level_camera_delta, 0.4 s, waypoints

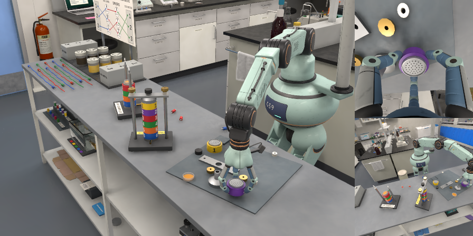R 180 743 1011, -1 100 0, -5 0 -100, 55, tips 0 -35 146, 30 18 147, -32 18 146. Base. Camera 783, -1 44 90, 100 2 0

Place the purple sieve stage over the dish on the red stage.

R457390604499505500485t500511497i486492495m514492495 B500500500
